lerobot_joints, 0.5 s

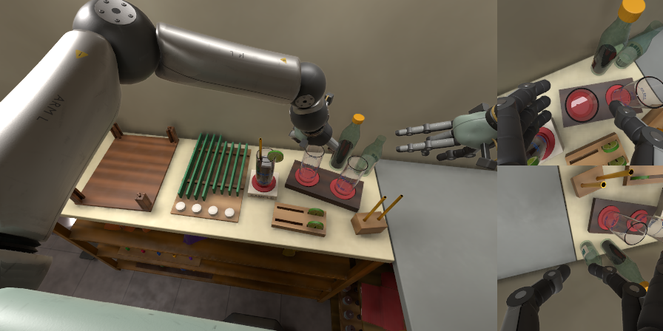R joints 108 65 -106 93 -73 10 34, 583 -402 265, 22 17 -96, 6 98 19, 23, tips 0 -22 145, 23 101 131, 0 18 146, -23 103 129. L joints 101 2 -113 85 -49 -16 -127, 638 -120 215, 50 -26 -83, -49 -87 -2, 78, tips 0 48 145, 23 -46 147, 0 -47 147, -23 -46 146. Torso joints 863. Base. Head 8 52. Camera 131 7 722, 61 9 -79, 14 -99 0
{"right_j1.pos": 107.9, "right_j2.pos": 65.4, "right_j3.pos": -106.1, "right_j4.pos": 93.1, "right_j5.pos": -73.2, "right_j6.pos": 10.0, "right_j7.pos": 33.8, "right_grip.pos": 18, "right_thumb_x.pos": 0.0, "right_thumb_y.pos": -22.0, "right_thumb_z.pos": 144.9, "right_index_x.pos": 23.0, "right_index_y.pos": 100.6, "right_index_z.pos": 131.1, "right_middle_x.pos": 0.0, "right_middle_y.pos": 18.3, "right_middle_z.pos": 146.0, "right_ring_x.pos": -23.0, "right_ring_y.pos": 102.5, "right_ring_z.pos": 129.3, "left_j1.pos": 101.4, "left_j2.pos": 2.2, "left_j3.pos": -112.9, "left_j4.pos": 85.4, "left_j5.pos": -49.3, "left_j6.pos": -15.7, "left_j7.pos": -126.6, "left_grip.pos": 62, "left_thumb_x.pos": 0.0, "left_thumb_y.pos": 48.1, "left_thumb_z.pos": 145.0, "left_index_x.pos": 23.0, "left_index_y.pos": -46.5, "left_index_z.pos": 146.7, "left_middle_x.pos": 0.0, "left_middle_y.pos": -47.1, "left_middle_z.pos": 146.8, "left_ring_x.pos": -23.0, "left_ring_y.pos": -46.3, "left_ring_z.pos": 146.2, "t1.pos": 862.7, "forward.pos": 0.0, "left.pos": 0.0, "turn_left.pos": 0.0, "pan.pos": 8.0, "tilt.pos": 52.0}

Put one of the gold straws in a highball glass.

{"right_j1.pos": 106.8, "right_j2.pos": 63.9, "right_j3.pos": -109.7, "right_j4.pos": 92.2, "right_j5.pos": -73.7, "right_j6.pos": 32.3, "right_j7.pos": 74.9, "right_grip.pos": 19, "right_thumb_x.pos": 0.0, "right_thumb_y.pos": -21.7, "right_thumb_z.pos": 145.3, "right_index_x.pos": 23.0, "right_index_y.pos": 102.5, "right_index_z.pos": 129.3, "right_middle_x.pos": 0.0, "right_middle_y.pos": 19.7, "right_middle_z.pos": 146.3, "right_ring_x.pos": -23.0, "right_ring_y.pos": 100.9, "right_ring_z.pos": 130.4, "left_j1.pos": 110.1, "left_j2.pos": 17.1, "left_j3.pos": -108.9, "left_j4.pos": 97.6, "left_j5.pos": -59.4, "left_j6.pos": -8.1, "left_j7.pos": -121.2, "left_grip.pos": 62, "left_thumb_x.pos": 0.0, "left_thumb_y.pos": 48.5, "left_thumb_z.pos": 145.0, "left_index_x.pos": 23.0, "left_index_y.pos": -46.1, "left_index_z.pos": 146.7, "left_middle_x.pos": 0.0, "left_middle_y.pos": -47.3, "left_middle_z.pos": 146.8, "left_ring_x.pos": -23.0, "left_ring_y.pos": -45.8, "left_ring_z.pos": 146.2, "t1.pos": 862.8, "forward.pos": 0.1, "left.pos": 0.1, "turn_left.pos": 0.0, "pan.pos": 8.2, "tilt.pos": 52.0}
